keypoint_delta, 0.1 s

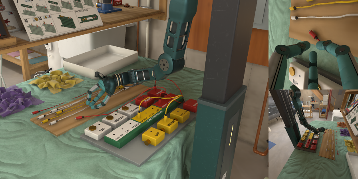R -193 678 1310, -66 71 -26, 66 70 26, 16, tips 0 -16 153, 14 8 153, -14 8 152. Base. Camera 1549, 1 42 91, 100 -2 0

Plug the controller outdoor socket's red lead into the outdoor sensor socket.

R500502500497496499503502502t500500500i500501500m500500500 B500500500
